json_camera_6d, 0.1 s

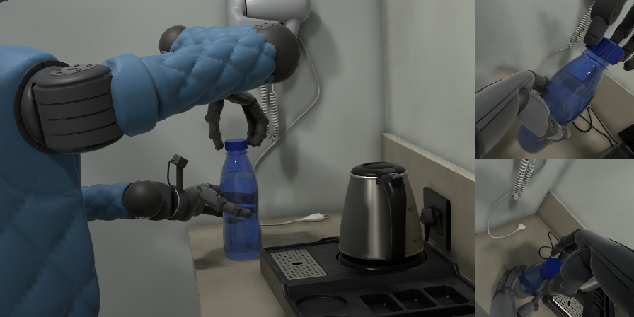R -4 -36 1515, 7 98 19, 94 -13 32, 51, tips 16 13 123, 27 80 125, 6 81 125, -16 80 121. L 9 98 1539, 95 29 12, 7 18 -98, 68, tips 17 -4 124, 27 -87 125, 6 -89 124, -16 -89 121. Camera 483, -7 -98 -19
{"right": {"position": [-0.004, -0.036, 1.515], "rotation": [-0.341, -0.154, 0.927, 0.938, -0.127, 0.324], "gripper": 0.051, "thumb": [0.016, 0.013, 0.123], "index": [0.027, 0.080, 0.125], "middle": [0.006, 0.081, 0.125], "ring": [-0.016, 0.080, 0.121]}, "left": {"position": [0.009, 0.098, 1.539], "rotation": [0.310, -0.939, -0.150, 0.071, 0.180, -0.981], "gripper": 0.068, "thumb": [0.017, -0.004, 0.124], "index": [0.027, -0.087, 0.125], "middle": [0.006, -0.089, 0.124], "ring": [-0.016, -0.089, 0.121]}}

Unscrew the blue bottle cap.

{"right": {"position": [-0.004, -0.036, 1.514], "rotation": [-0.342, -0.154, 0.927, 0.937, -0.127, 0.325], "gripper": 0.041, "thumb": [0.016, 0.018, 0.123], "index": [0.027, 0.075, 0.124], "middle": [0.006, 0.076, 0.124], "ring": [-0.016, 0.075, 0.121]}, "left": {"position": [0.009, 0.098, 1.539], "rotation": [0.307, -0.940, -0.150, 0.071, 0.179, -0.981], "gripper": 0.053, "thumb": [0.020, -0.043, 0.118], "index": [0.026, -0.066, 0.123], "middle": [0.006, -0.077, 0.123], "ring": [-0.017, -0.083, 0.121]}}
